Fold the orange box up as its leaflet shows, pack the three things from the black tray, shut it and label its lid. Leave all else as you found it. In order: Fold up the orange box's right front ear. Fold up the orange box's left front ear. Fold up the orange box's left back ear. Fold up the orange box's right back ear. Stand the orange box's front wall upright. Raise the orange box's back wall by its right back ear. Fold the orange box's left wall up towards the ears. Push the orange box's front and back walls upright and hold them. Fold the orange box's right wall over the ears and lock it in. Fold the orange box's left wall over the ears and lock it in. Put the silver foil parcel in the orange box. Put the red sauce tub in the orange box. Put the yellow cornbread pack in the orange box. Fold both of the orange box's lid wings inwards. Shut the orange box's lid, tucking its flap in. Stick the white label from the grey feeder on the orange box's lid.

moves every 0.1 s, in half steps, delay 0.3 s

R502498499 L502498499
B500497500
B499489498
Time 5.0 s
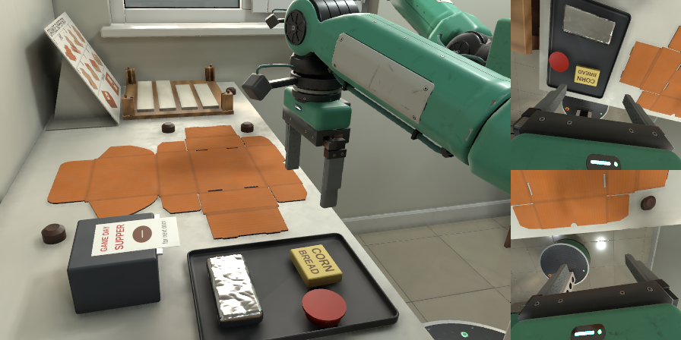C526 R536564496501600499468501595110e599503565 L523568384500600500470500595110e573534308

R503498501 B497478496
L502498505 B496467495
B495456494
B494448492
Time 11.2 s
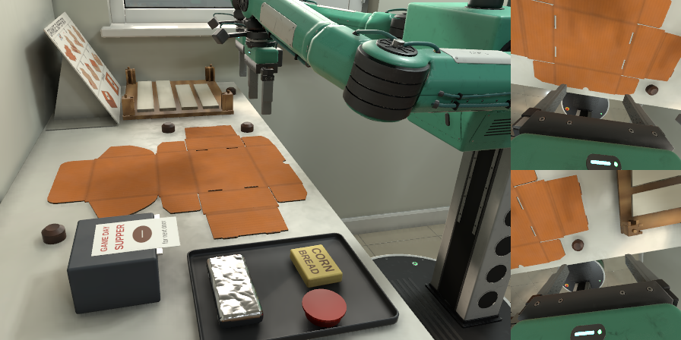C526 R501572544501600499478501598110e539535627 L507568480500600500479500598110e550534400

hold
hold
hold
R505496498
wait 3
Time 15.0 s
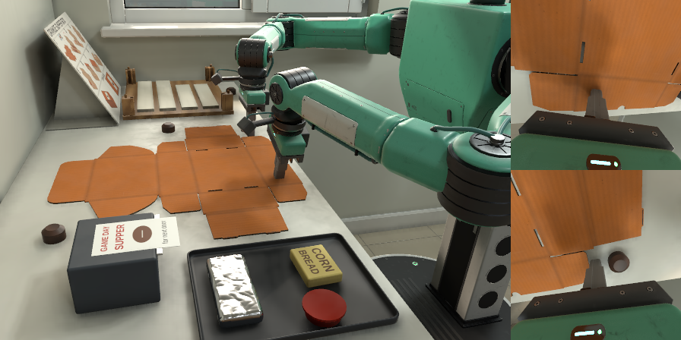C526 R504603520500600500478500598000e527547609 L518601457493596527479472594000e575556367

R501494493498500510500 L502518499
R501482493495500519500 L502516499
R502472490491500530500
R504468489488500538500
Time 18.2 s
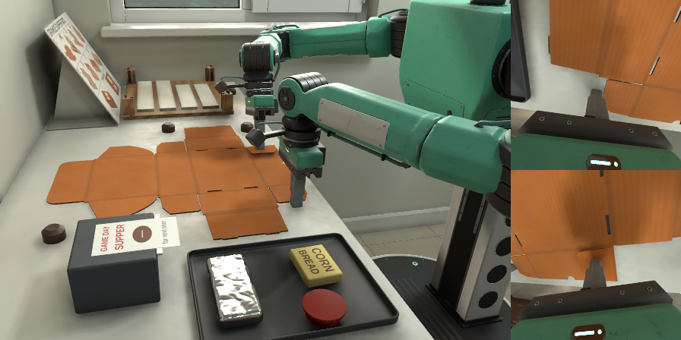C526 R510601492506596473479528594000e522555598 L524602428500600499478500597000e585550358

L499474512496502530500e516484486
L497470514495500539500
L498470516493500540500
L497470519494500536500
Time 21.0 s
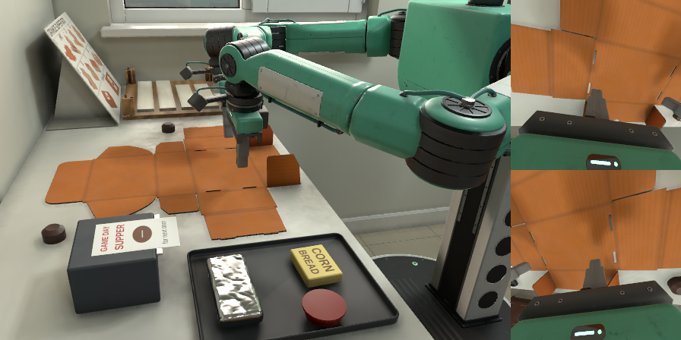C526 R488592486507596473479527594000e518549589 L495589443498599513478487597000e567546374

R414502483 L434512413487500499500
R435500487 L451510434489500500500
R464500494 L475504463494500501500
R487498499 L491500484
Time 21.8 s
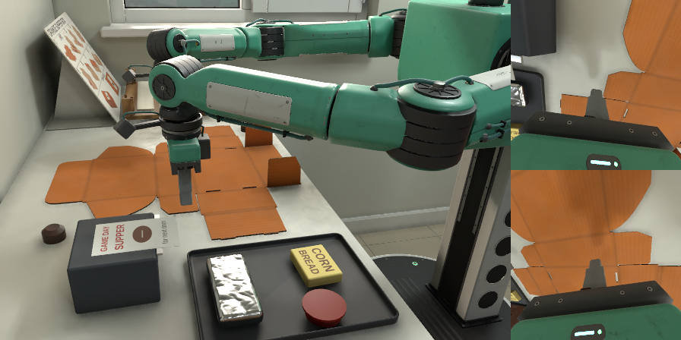C526 R459593480506596473479527594000e515547567 L473593414500600501478499598000e561543381

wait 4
R499528498 L498524501
R497554493 L494546501
R497560493 L495548502
R500542496 L498532505
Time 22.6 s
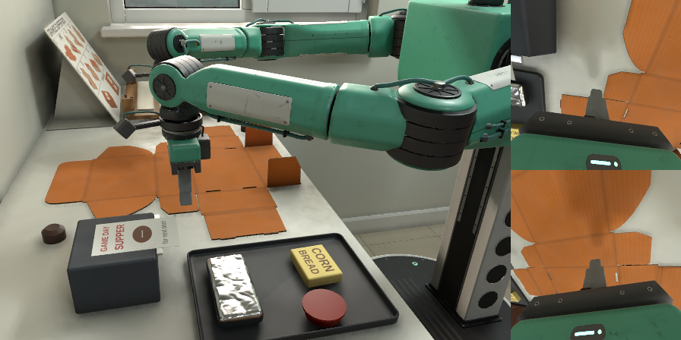C526 R458593480505596473479527594000e515547567 L473593414500600500478500598000e561543381

R503522501 L500512509
L499506513
L497506519
L497504519500502500500
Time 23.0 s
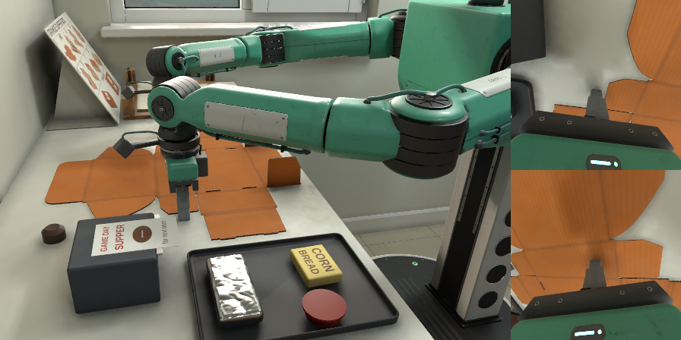C526 R458602479505596473479528594000e515551565 L472601415500600500478500597000e560547383

L498496516498502510500
L499484512495500519500
L500474509496500530500
L499470512495500537500
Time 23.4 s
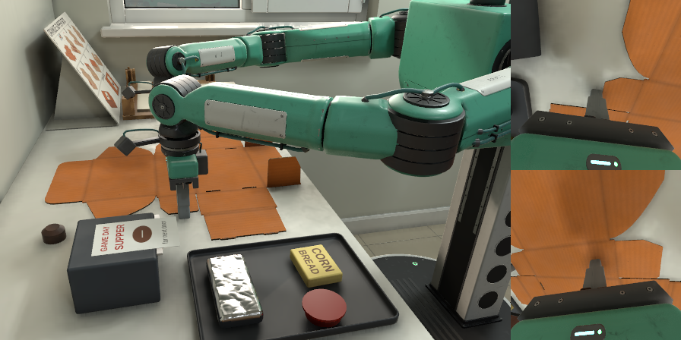C526 R458603479505596473479527594000e515552565 L471601417499600500478500598000e559547384

L497470514493500540500
L497470519494502536500
L497468523496502521500
L495468528501500506500
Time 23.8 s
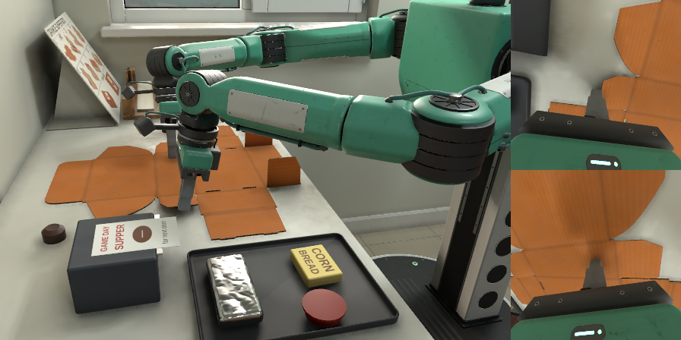C526 R458603479505596473479527594000e515552565 L471597418476597494478501597000e565546376

L492472536505500487500
L491482543510500472500
L487496560520502467500
L485514574529504467500
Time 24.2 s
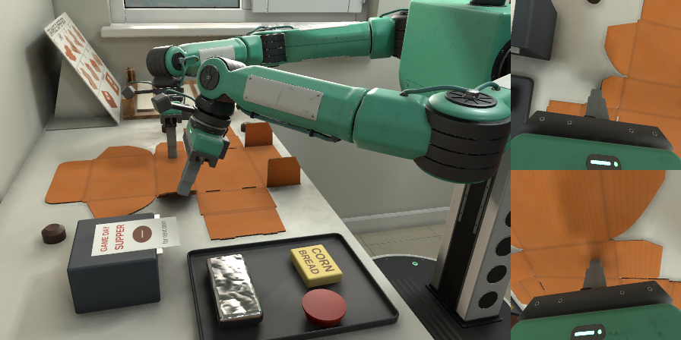C526 R458603479505596473479527594000e515552565 L471590421465593491478501597000e567544373

L484518573534504472500
L485518570537502480500
L489534559531502491500
R503514503 L491548543522500499500
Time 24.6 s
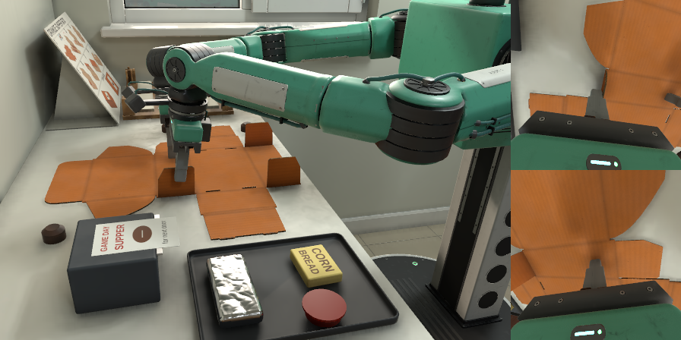C526 R458603479505596473479528594000e515552565 L468590433488599507479491597000e558544385

R505494502 L496550526512500501500
R502474510504500498500 L499540512
R493462558517500504500 L502524504
R476466611532500508500
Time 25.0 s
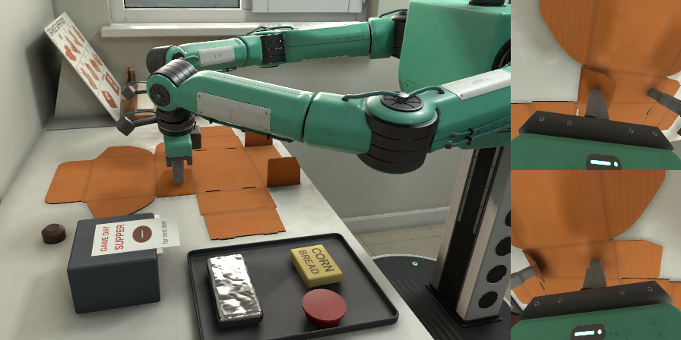C526 R458602479505596473479528594000e515552565 L465598444495596526479473594000e554551393

R470484640536500508500
R471502633531500506500
R481520587519500503500
R493530534
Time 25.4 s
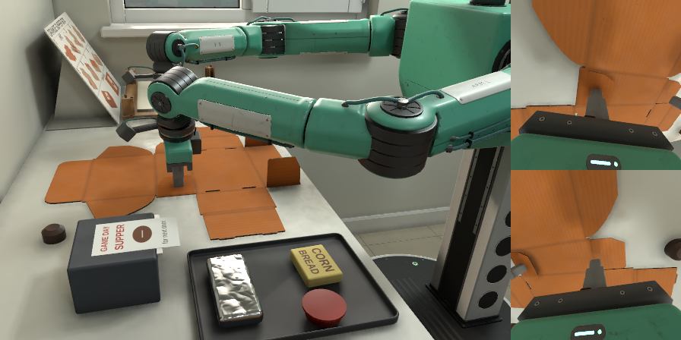C526 R455596494502599488478512597000e515546569 L465599444494596527479472594000e554552393

R499532503
R499528494502500499500
R502516490
R503506488
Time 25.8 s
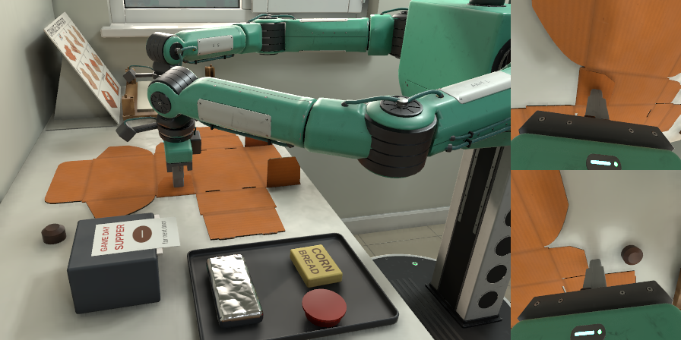C526 R451601509500600499478501598000e516545577 L465599444494596527479472594000e554552393

R504502485
R504500483499500503500
R501490488498500510500
R502480490495500519500
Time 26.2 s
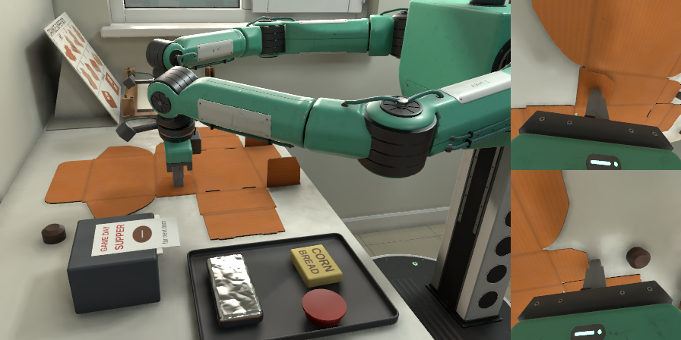C526 R452604508500600500478500598000e515546575 L465599444494596527479472594000e554552393

R501474488491500530500
R503474488490498537500
R503472486489498540500
R505470481489500535500
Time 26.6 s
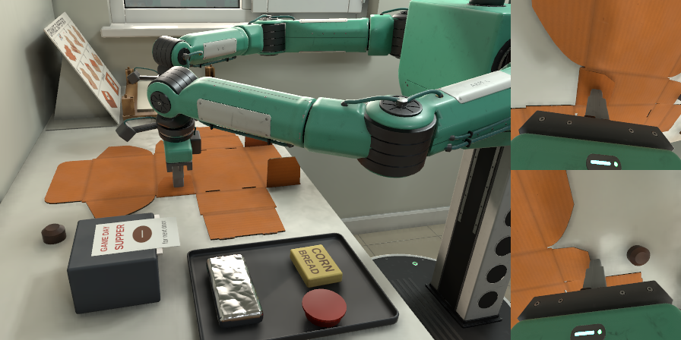C526 R452601507490599499479499598000e516545578 L465599444494596527479472594000e554552393

R507468475492500521500
R507470471
R508476464501498487500
R510484458502500469500
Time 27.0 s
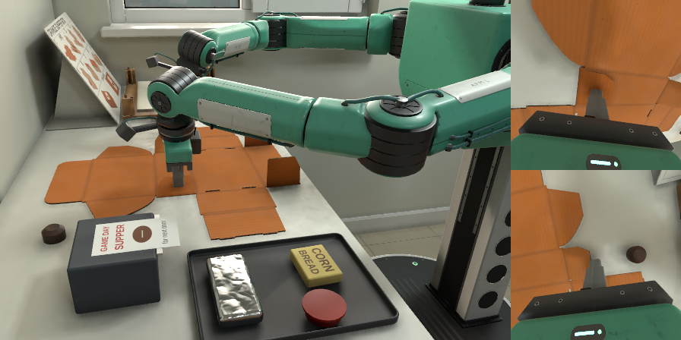C526 R452595505464593493479499598000e518544588 L465599444494596527479473594000e554552393

R514498442496498460500
R516514427488496457500
R516516427481496460500
R516520432477496467500
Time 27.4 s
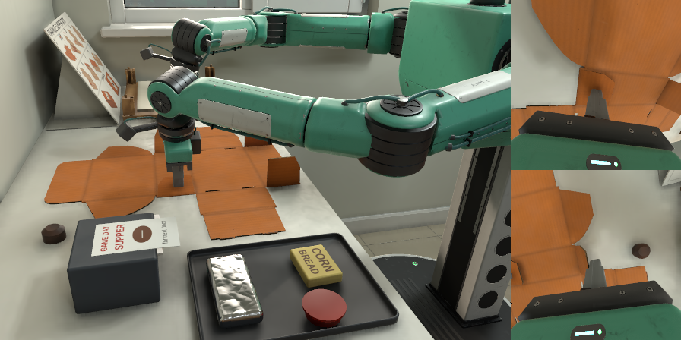C526 R454590498477597494478501598000e516540582 L465599444494596527479472594000e554552393

R515536443475498478500
R509548457481500491500 L503518503
R505550476488500499500 L503500503
R502540490 L509478505
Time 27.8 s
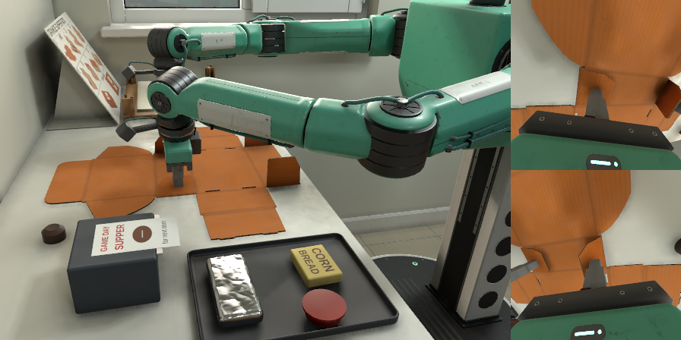C526 R457594483504598480478520596000e515545567 L465599444494596527479472594000e554552393

R503498501500500500500 L503498501500500500510
L498522501500500500505
hold
hold
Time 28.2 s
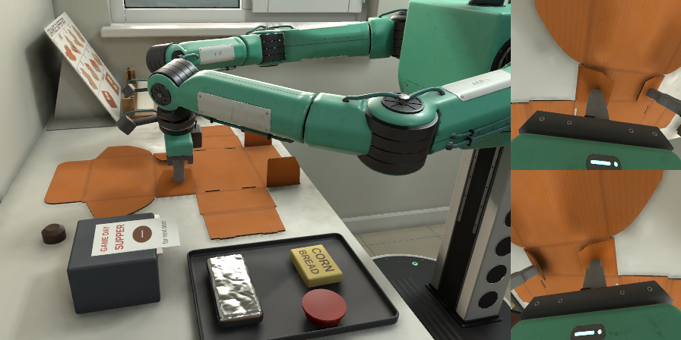C526 R458601479506596473479528594000e515551565 L466596445494596527479472594000e554551392

hold
L502496499
R502504499 L502486499
R500512500 L509472500
R500516500498502501500 L538466512497498499500
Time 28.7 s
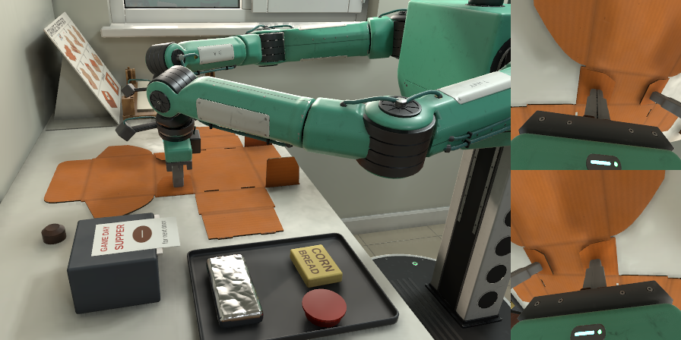C526 R458601479506596474479527594000e515551565 L465599445494596527479472594000e554552393

R499522498 L568470525495492498500
L581482541493470494500
L581490554492446492500
L574496559494432492500
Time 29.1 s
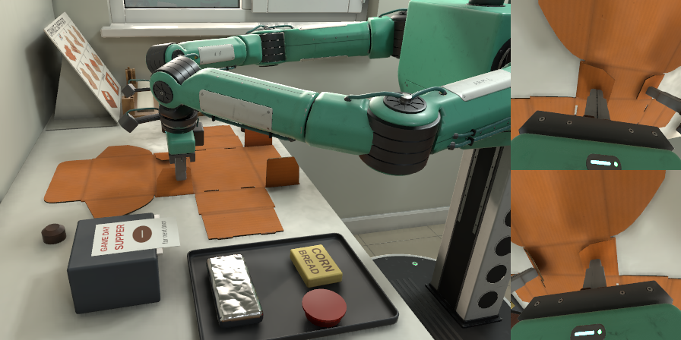C526 R458601479506596473479528594000e515551565 L468594445494596526478473594000e555550390

L570498559496426491500
L567500558496424491500
L565500559496424491500
L567500558495424489500
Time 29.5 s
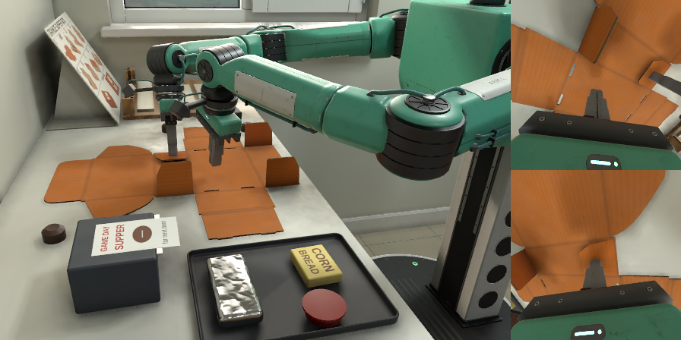C526 R458601479506596473479528594000e515551565 L485592456490598518447479582000e559549384

L567498558495424489500
L569498557496424491500
L565500554494426492500
L555500546495438493500
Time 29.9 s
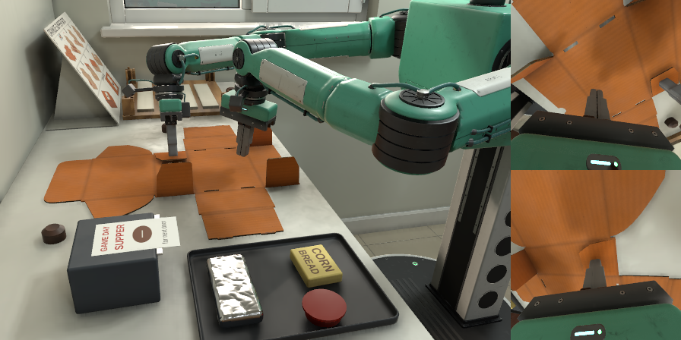C526 R458601479506596473479528594000e515551565 L499592468489599509410486542000e557548387

L542500536498452495500
R499522498 L524500520500472496500
L510500507499488498500
L502500499499496498500
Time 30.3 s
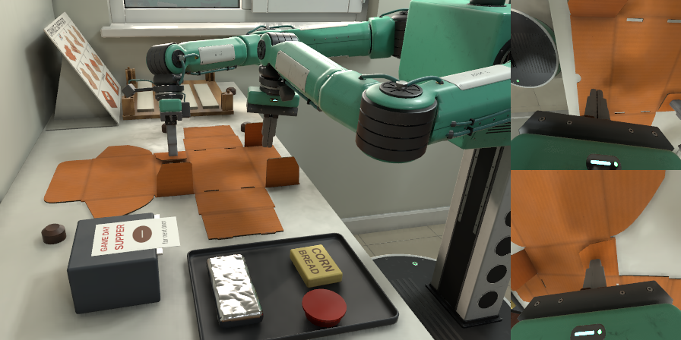C526 R458601479506596473479528594000e515551565 L513592480492600500401492492000e553547394

hold
hold
hold
hold
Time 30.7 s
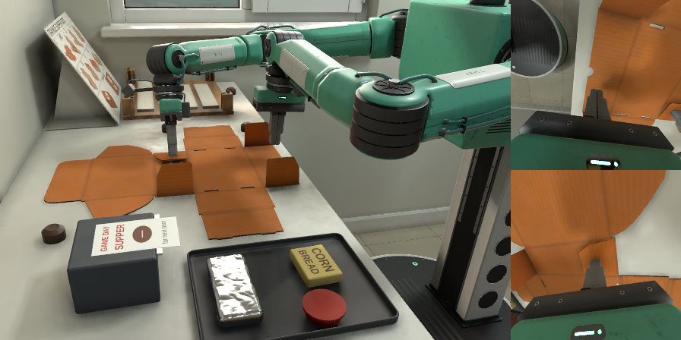C526 R458601479506596473479528594000e515551565 L516592483494600498403493479000e552547397

L498502496
hold
L499502498
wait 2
L501508497500500500540
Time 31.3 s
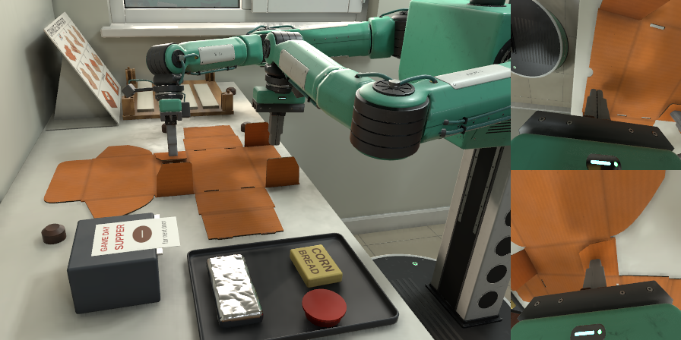C526 R458601479506596473480528594000e515551565 L516592482494600498402494479000e552547397

R499524498 L503518497500502500540
L503524497500502500540
L502526499500500500536
L499526498
L497526499
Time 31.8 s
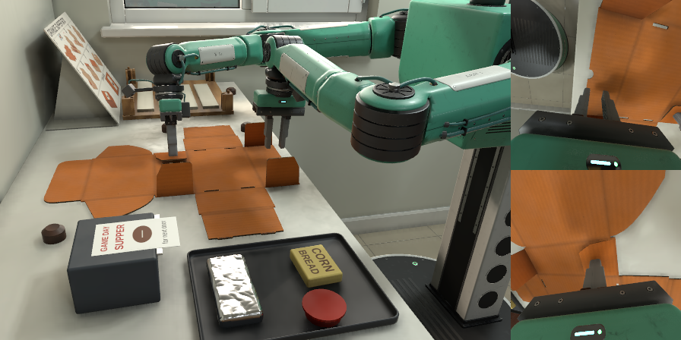C526 R458601479506596472480528594000e515551565 L517594482494600498402494480034e552549396

L495524498
L493522499
L490512498
L488508497
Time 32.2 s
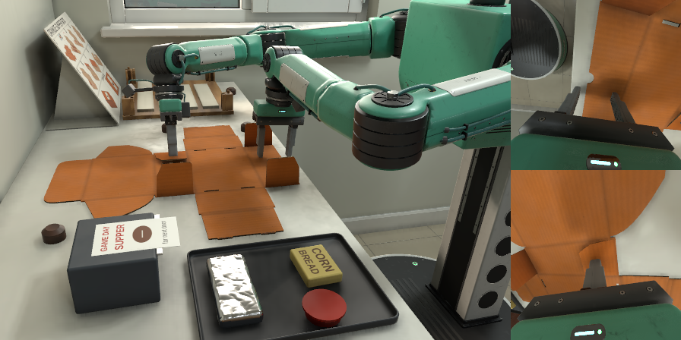C526 R458601479506596473480528594000e515551565 L516600482494600498402494479059e553551396

L481508495
L478506494
L482498495
L487488495504498505500
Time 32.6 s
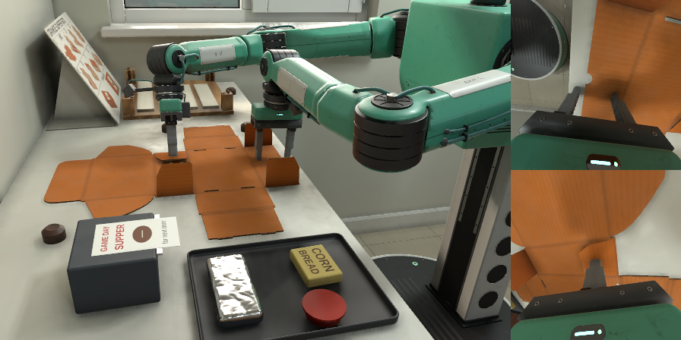C526 R458601479505596472479528594000e515551565 L515601482495600499402495480060e553552396

L489472496518500507500
L488462497535502511500
L482460495544502511500
R504524500 L475462493549500511500
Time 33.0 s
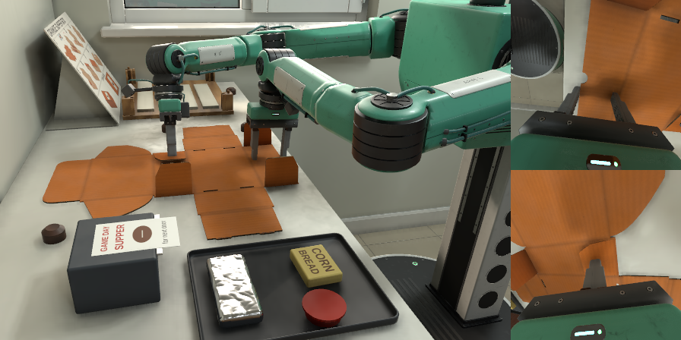C526 R457601479505596472480528594000e515551564 L513600481495600501402495479061e553552396

L466466493548500510500
L461472491548500510500
L457482491545498509500
L459494492539496505500
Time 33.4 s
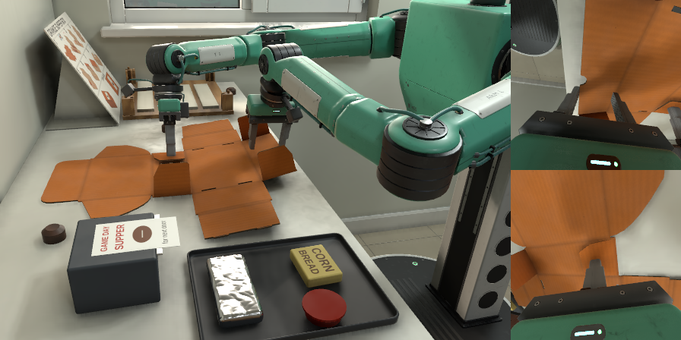C526 R457601479504596472480528594000e515551565 L511592481490594533402496480062e560557384

L468504492528498503500
L473512492514498507500
L481510497505498507500
hold
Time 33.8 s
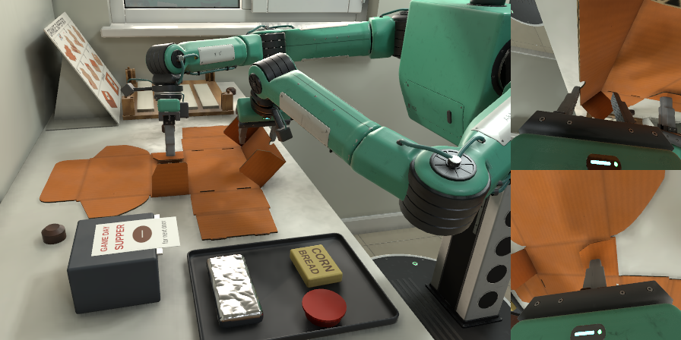C526 R456601479503596472480528594000e515551565 L505588480489579560402502480061e568566377

hold
L497500499
L497500499500498500460
L497500499500498500460
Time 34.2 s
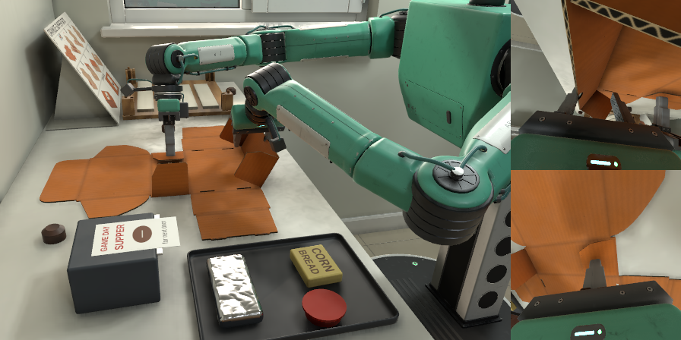C526 R456601479504596472480528594000e515551565 L503589479487576563402500480060e570569377

L497500499498498501460
L497500499498500501472
hold
hold
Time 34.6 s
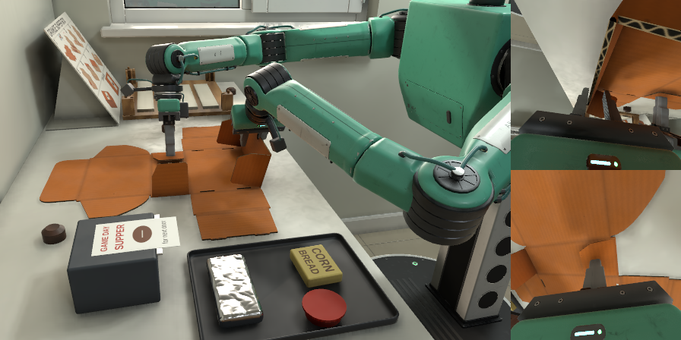C526 R456601479504596472480528594000e515551565 L502589479487576563402500479017e570569377

hold
L500506500
R505518502 L496510500
R505486502 L493516499501502497500
R503448503505500498500 L488520499
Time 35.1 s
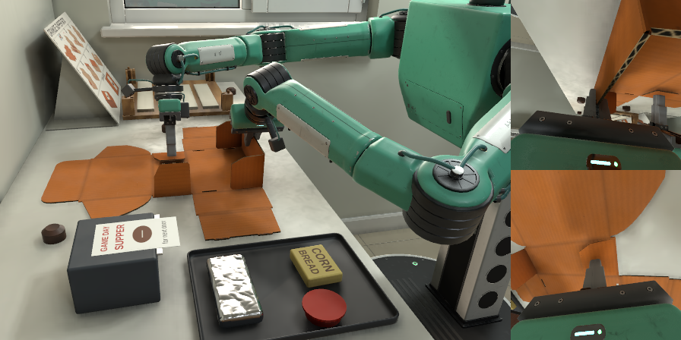C526 R457601479505596472480528594000e515551565 L502589479485577562402498480003e570569377

R494412507519502503500 L491522500
R484406509531504506500
R487438506526502504500
R493474503512500503500
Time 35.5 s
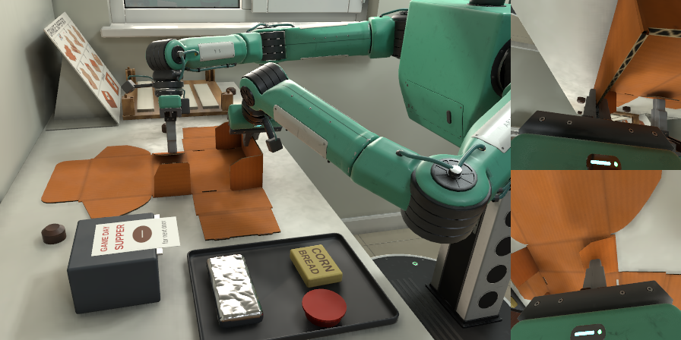C526 R458597479505596474480527594000e515549564 L501589478488577563402500481003e569569377

R497496503504500500500
hold
hold
hold
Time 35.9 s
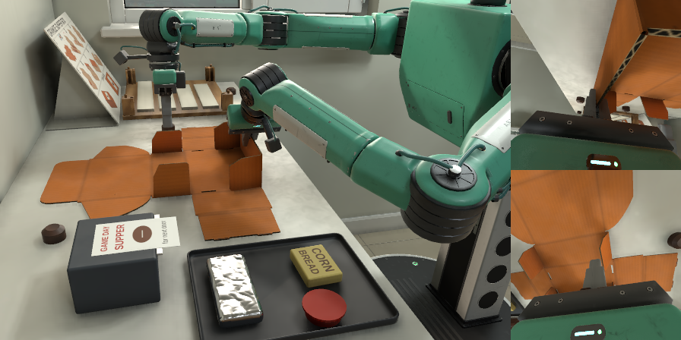C526 R455584480502599489480511597000e514538557 L500589478487576563402500480003e569569378

hold
hold
R498500501
hold
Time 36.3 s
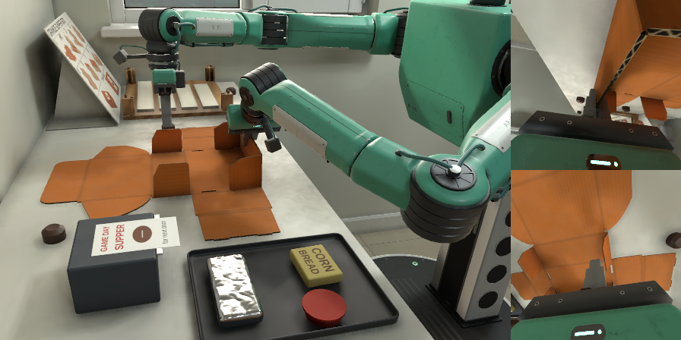C526 R455583480502599490480510598000e514538556 L500589478487576563402500480003e569569378

hold
R500502500
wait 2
R497500503502526499540
R496498506502552499540
R495498509504568498540
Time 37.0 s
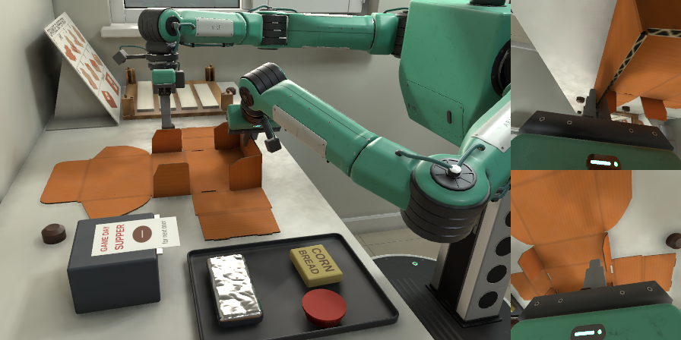C526 R455584480502599490480510598000e514538556 L500589478487576563402500480003e569569378

R496498511504574498540
R496498511503578497534
R496498511503578497500
R496500511505578496500
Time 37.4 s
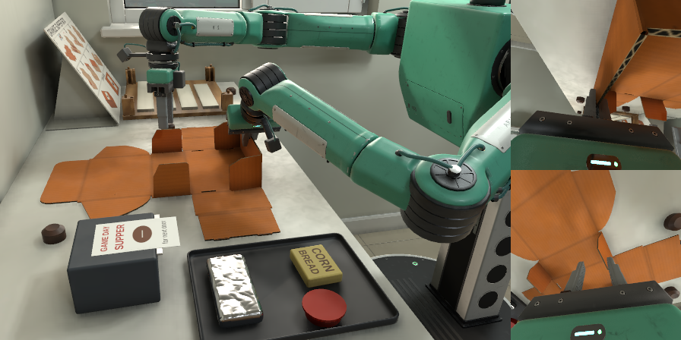C526 R454583481500600491512509599050e514537556 L500589478487576563402500480003e569569378

R498500510505576498500
R498502510505576498500
R498508510504576498500
R497526508504566498500
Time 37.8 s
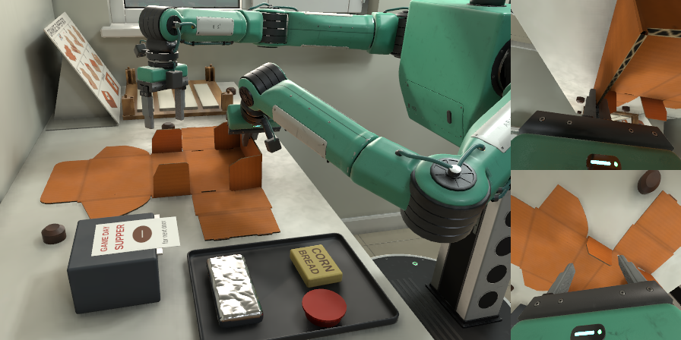C526 R453583483499600495564505577084e514536556 L500589478487576563402500480003e569569378

R497544508503552497500
R497554503501528497500
R501550502500510500500
R511532504
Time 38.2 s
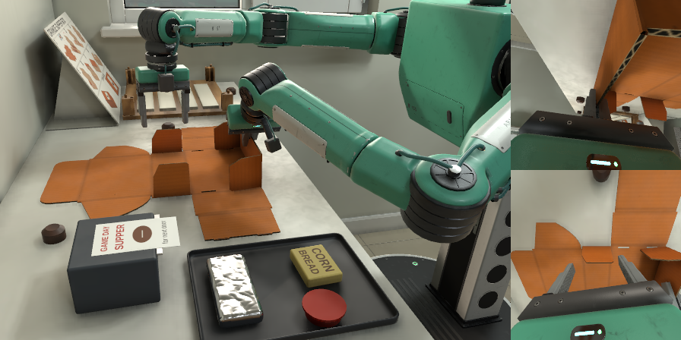C526 R453585485499600499594501534084e514537556 L500589478487576563402500480003e569569378

R519510505
R524492505
R527484506
R528476505
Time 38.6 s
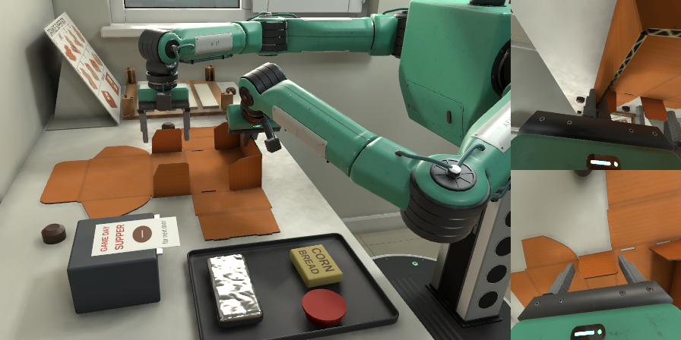C526 R453595486500600500598500521084e514542556 L500589478487576563402500480003e569569378

R533474505502498495500
R538476507502498490500
R541478508503500486500
R543484509503500486500
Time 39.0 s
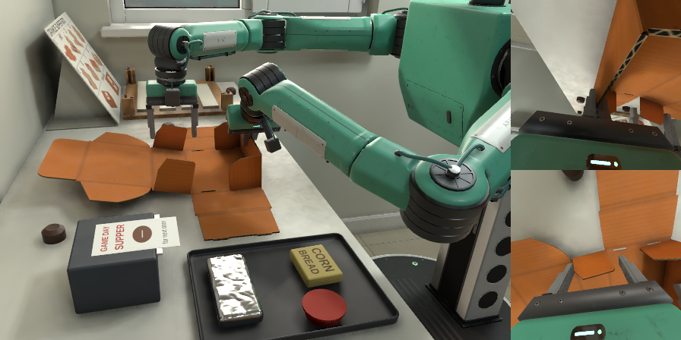C526 R458592487498600500598502521086e514540562 L500589478488576563402500481003e569569378

R545488509503500486500
R548496510
R548504510
R546510510
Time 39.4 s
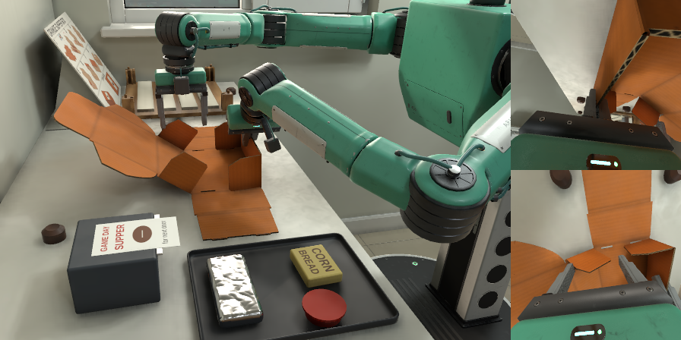C526 R465585488503600500598497521086e514538565 L500589478488576563402500481003e569569378

R542516510
R536522508501498497500
R529526507500498500500
R518532505501500502500
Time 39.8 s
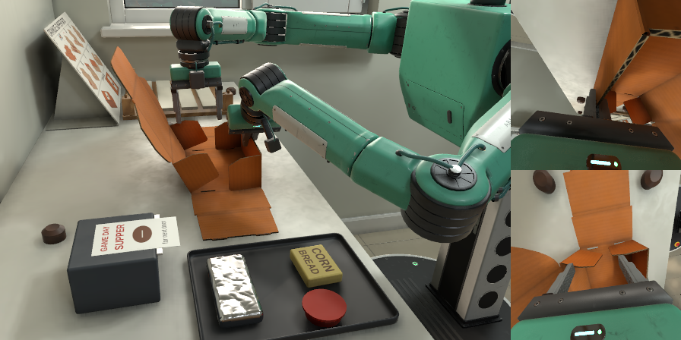C526 R474583490505600501598495521085e515538571 L501589478488576563402500481003e569569378

R510538502499500503500
R503536503
R501534502
hold
